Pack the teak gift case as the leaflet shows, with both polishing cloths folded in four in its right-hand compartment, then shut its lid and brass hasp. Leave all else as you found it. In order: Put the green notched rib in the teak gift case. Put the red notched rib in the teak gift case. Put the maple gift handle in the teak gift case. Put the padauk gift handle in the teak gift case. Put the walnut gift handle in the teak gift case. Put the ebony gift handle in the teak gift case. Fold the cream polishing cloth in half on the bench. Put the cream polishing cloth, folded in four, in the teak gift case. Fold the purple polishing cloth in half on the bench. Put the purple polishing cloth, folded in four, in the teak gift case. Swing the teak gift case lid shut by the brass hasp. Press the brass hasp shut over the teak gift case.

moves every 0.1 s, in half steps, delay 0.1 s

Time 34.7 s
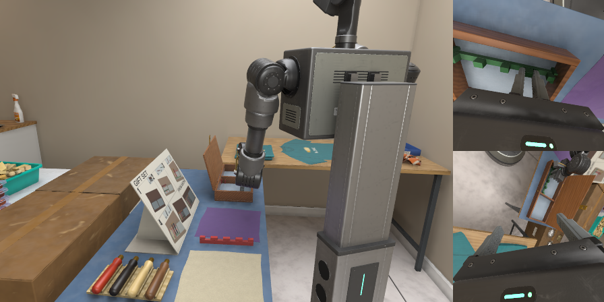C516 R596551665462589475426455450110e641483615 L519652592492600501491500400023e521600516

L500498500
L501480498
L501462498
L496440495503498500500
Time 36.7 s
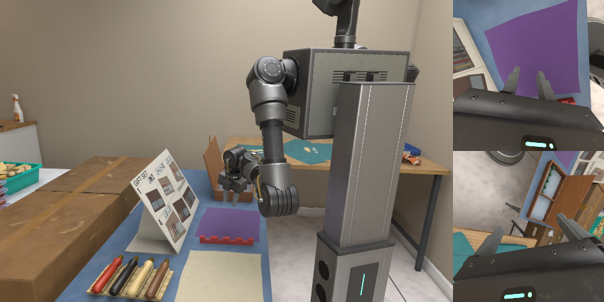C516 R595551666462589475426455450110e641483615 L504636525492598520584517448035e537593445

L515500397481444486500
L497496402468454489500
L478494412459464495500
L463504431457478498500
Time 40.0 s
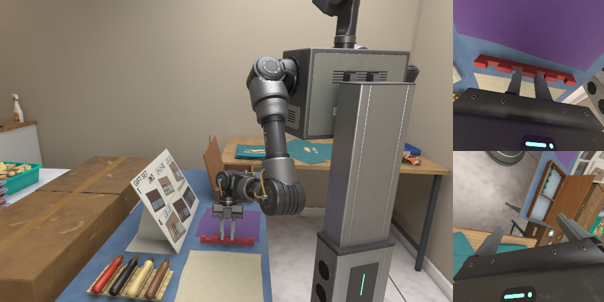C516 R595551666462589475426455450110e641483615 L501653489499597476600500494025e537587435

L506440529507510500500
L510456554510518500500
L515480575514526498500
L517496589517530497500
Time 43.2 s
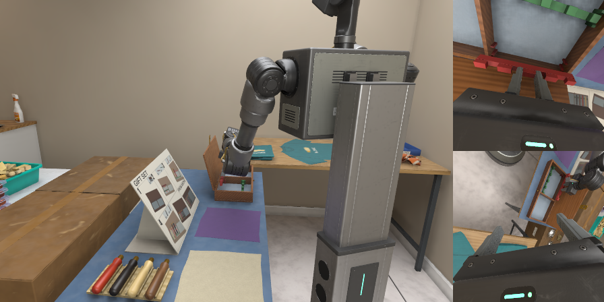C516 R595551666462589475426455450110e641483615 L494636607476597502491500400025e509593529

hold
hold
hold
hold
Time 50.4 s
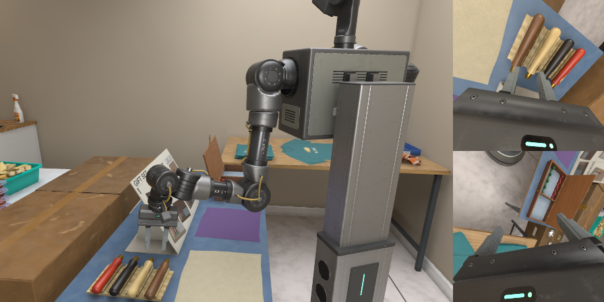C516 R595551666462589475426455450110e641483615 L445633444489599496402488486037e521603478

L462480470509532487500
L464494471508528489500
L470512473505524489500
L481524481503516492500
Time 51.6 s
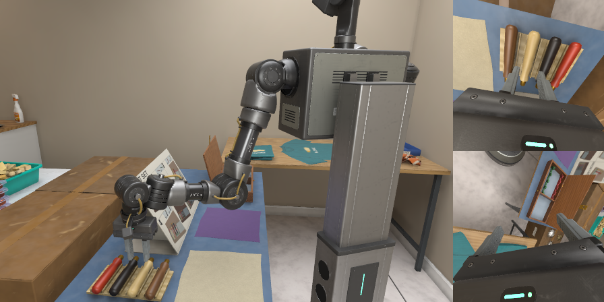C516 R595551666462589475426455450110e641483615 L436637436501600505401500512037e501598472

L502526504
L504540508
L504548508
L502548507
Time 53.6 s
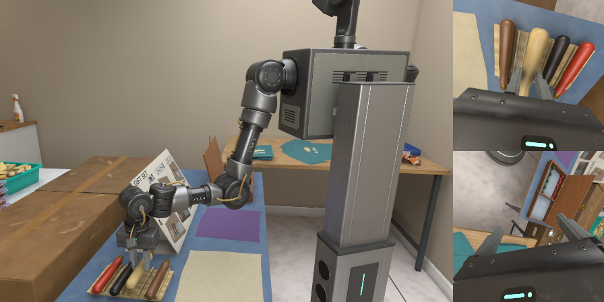C516 R595551666462589475426455450110e641483615 L437647438500600504401499512027e503600475

L503450482475496521500
L501462481471496523500
L501466481471498523500
L507466483470496525500
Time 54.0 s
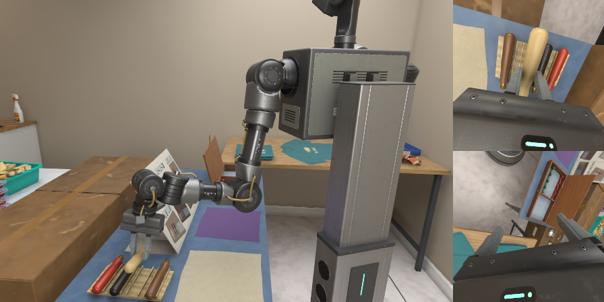C516 R595551666462589475426455450110e641483615 L437634434485598485402486510027e513601472

L517466487470494525500
L537468500474490523500
L557474514477484521500
L579488530488478516500
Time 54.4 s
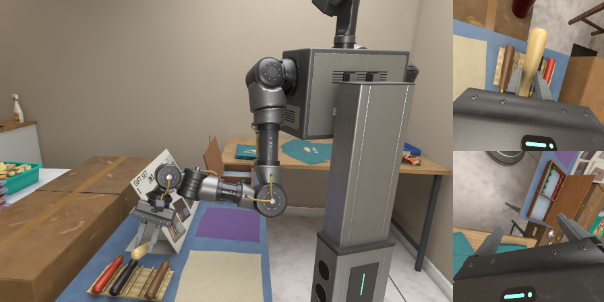C516 R595551666462589475426455450110e641483615 L442627433470588463404472509027e531599458

L597502543500472510500e556414375
L599512557508468506500e534434419
L600516563512468504500e521448444
L597518568515470503500e522472474
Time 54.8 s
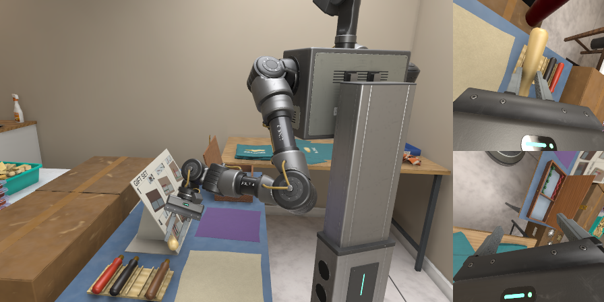C516 R596551665462589475426455450110e641483615 L460627441471585456407464493027e544580428

L593520573518472503500e524486490
L586524575520474503500e525498506
L584528581523474502500e528506516
L575528587524476500500e528514526
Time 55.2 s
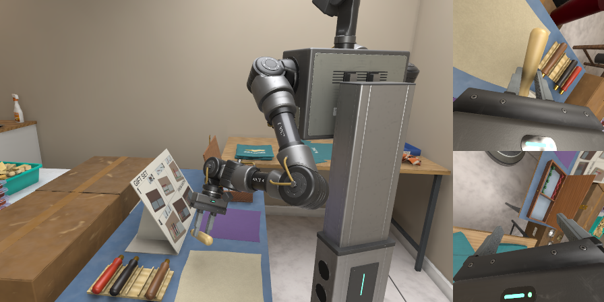C516 R595551666462589475426455450110e641483615 L481632458477590463413464467027e548575423

L568528594527476500500e525520533
L559526600526474499500e517528537
L555524604526470499500e502534538
L548520604524468498500e498536543
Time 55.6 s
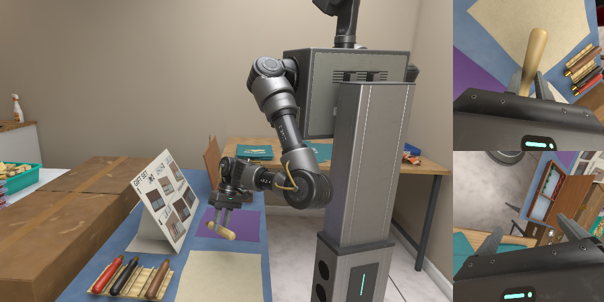C516 R595551666462589475426455450110e641483615 L496637478482595476421472445027e552578429

L539518603524468498500e500540552
L534516606523468499500e498542558
L530514608522468501500
L524510609520468500500
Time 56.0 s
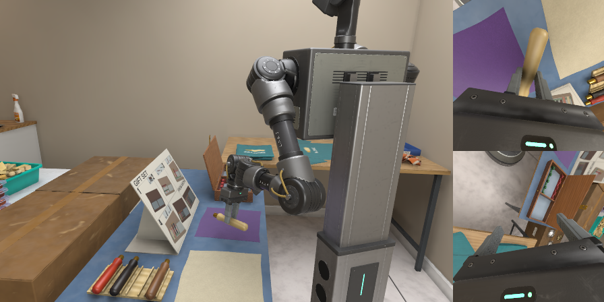C516 R595551666462589475426455450110e641483615 L504641500487598489437483424027e551586438

L522506613518470499500
L519502613516472499500
L517498616513472499500
L511492614510474500500
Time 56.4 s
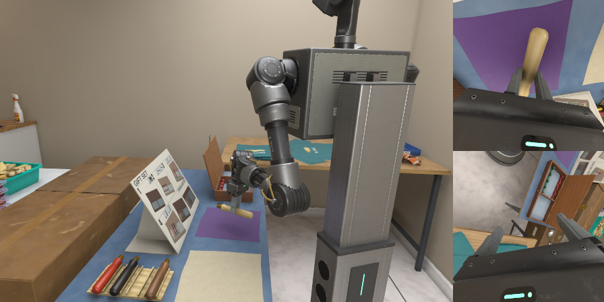C516 R595551666462589475426455450110e641483615 L509642524488599498455493411027e545595452

L508488615508476499500
L505484615505480496500
L503482611502482497500
L500480612502482497500
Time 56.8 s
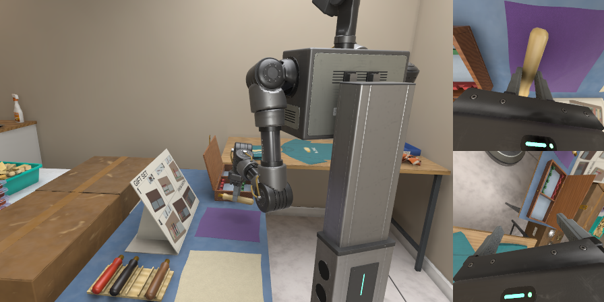C516 R595551666462589475426455450110e641483615 L510639548490599501471498404027e538602473

L499478610502482497500
L499476610502482494500
L499476610502482494500
L499484600501486496500
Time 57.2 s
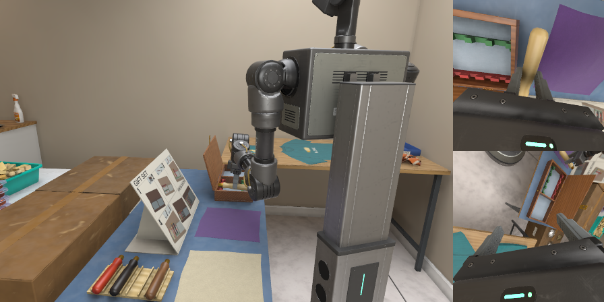C516 R595551666462589475426455450110e641483615 L510635572493600500484499401027e532604497

L500494589501488496500
L499510556
L501524523
L500522503
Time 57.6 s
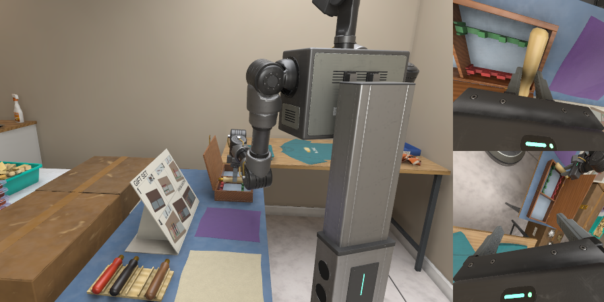C516 R595551666462589475426455450110e641483615 L510635587495600499491499400027e528601515

L500510497
L498504499
L500502500
hold
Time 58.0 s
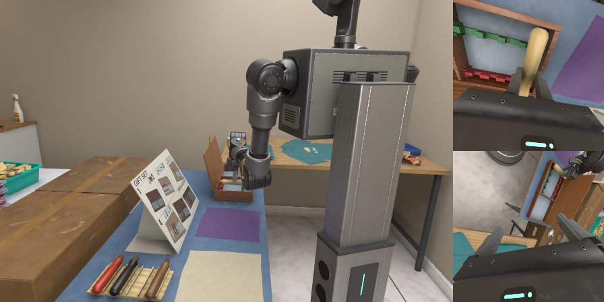C516 R595551666462589475426455450110e641483615 L510638587495600500491500400027e527601514

hold
hold
hold
hold
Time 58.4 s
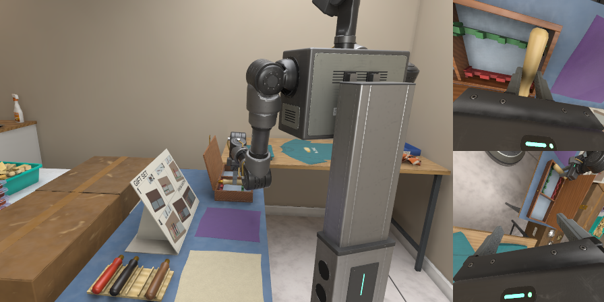C516 R595551666462589475426455450110e641483615 L510638587495600500491500400027e527601514

L500506500501498506500
L499514502502498511500
L496520499501500516500
L497522498501500516500
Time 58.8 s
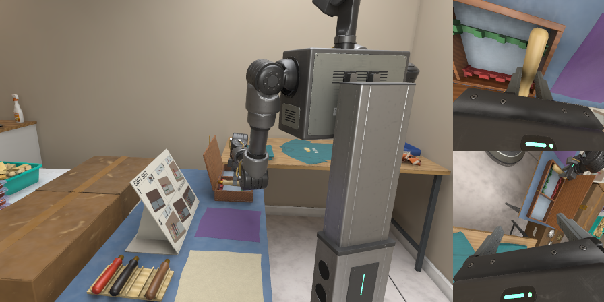C516 R595551666462589475426454450110e641483615 L510640588490599501492500400027e525601513

L501526498
L506530499
L506530499500500493500
L503530500501500486500
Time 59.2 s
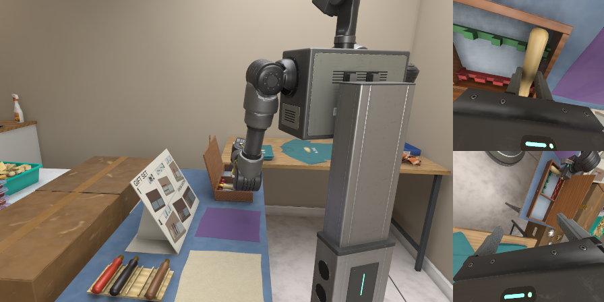C516 R595551666462589475426455450110e641483615 L510646587484599501492500400027e519601511

L500526500499500484500
L500520500499500487500
hold
L500502500
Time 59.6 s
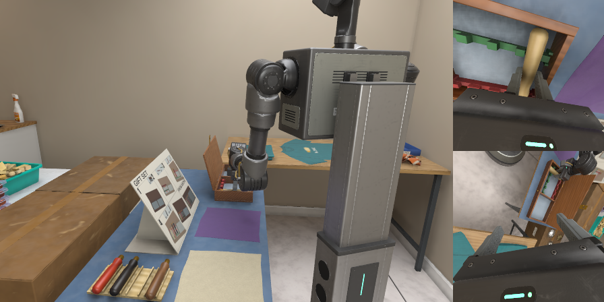C516 R595551666462589475426455450110e641483615 L510651587494600500492500400027e524602511

hold
L498500499
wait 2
L500500500500500500510
L500500500500500500507
hold
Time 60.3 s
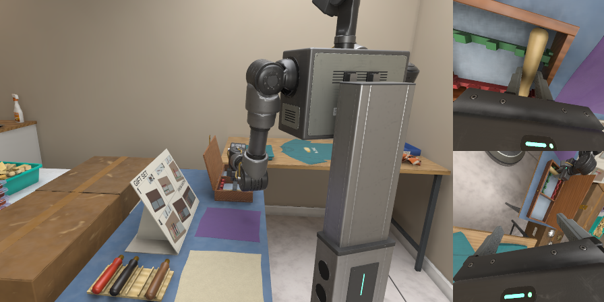C516 R595551666462589475426455450110e641483615 L510651587495600501492500400027e524602511

hold
L500490500
L500472500
L499454492500502500500
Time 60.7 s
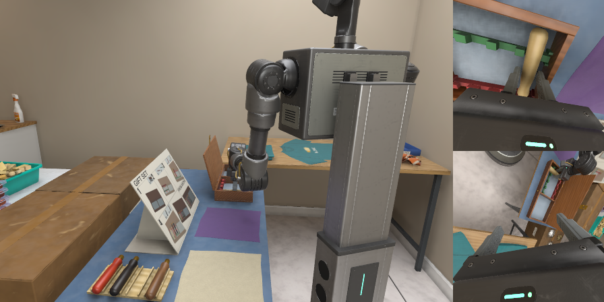C516 R595551666462589475426455450110e641483615 L510650587495600501492500400034e524602511

L494440478500506503500e522500496
L484444454500510507503
L475462425499516512500
L466480404498522516500
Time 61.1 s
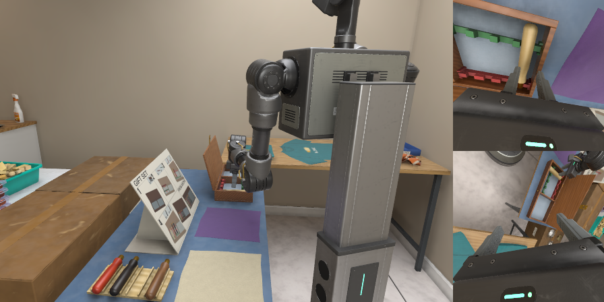C516 R595551666462589475426454450110e641482615 L508639583493600501488500401034e528602509

L462486396499526519500
L463490394499526519500
L463490394499526519500
L462490396500526517500e495490385
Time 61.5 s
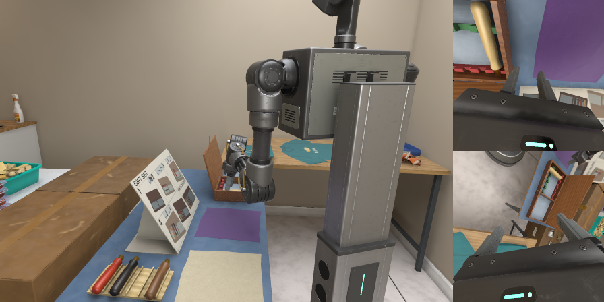C516 R595551666462589475426454450110e641483615 L501636562481598504471498404037e527604489

L462488396501524516500e496482383
L462488393500522517500e489474379
L461490395498522516500e482464378
L455490395497520515500e481454380
